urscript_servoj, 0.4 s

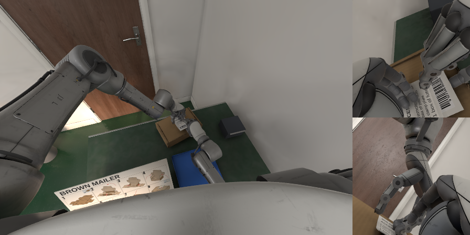R joints -16 6 -24 97 -1 3 1, 515 -126 112, 68 24 -69, 66 23 72, 24, tips 14 21 133, 16 75 136, 6 47 79, -11 43 71. L joints 84 11 -132 80 47 -9 72, 561 -84 101, -18 14 -97, -49 85 21, 36, tips 14 -24 134, 24 -77 135, 6 -76 135, -11 -80 131. Torso joints 928. Base. Head -9 57. Camera 120 -11 833, 53 -8 -84, -15 -99 0
servoj([-0.2857, 0.0964, -0.4116, 1.6977, -0.0226, 0.0443, 0.0156]) # right
rq_move(196) # right
set_thumb([0.014, 0.021, 0.133]) # right
set_index([0.016, 0.075, 0.136]) # right
set_middle([0.006, 0.047, 0.079]) # right
set_ring([-0.011, 0.043, 0.071]) # right
servoj([1.4706, 0.1998, -2.3110, 1.3898, 0.8163, -0.1615, 1.2646]) # left
rq_move(166) # left
set_thumb([0.014, -0.024, 0.134]) # left
set_index([0.024, -0.077, 0.135]) # left
set_middle([0.006, -0.076, 0.135]) # left
set_ring([-0.011, -0.080, 0.131]) # left
set_torso([0.928])
set_base([0.000, 0.000, 0.0000])
set_head([-0.1505, 1.0011])

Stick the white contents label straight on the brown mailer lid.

servoj([-0.3136, 0.1112, -0.4170, 1.7297, -0.0256, 0.0413, 0.0214]) # right
rq_move(204) # right
set_thumb([0.014, 0.025, 0.135]) # right
set_middle([0.007, 0.047, 0.079]) # right
set_ring([-0.011, 0.044, 0.071]) # right
servoj([1.4750, 0.1812, -2.3356, 1.3742, 0.8430, -0.1444, 1.2623]) # left
rq_move(140) # left
set_thumb([0.015, -0.024, 0.134]) # left
set_index([0.025, -0.085, 0.136]) # left
set_middle([0.007, -0.088, 0.138]) # left
set_ring([-0.011, -0.079, 0.131]) # left
set_base([0.000, 0.000, 0.0003])
set_head([-0.1523, 1.0005])
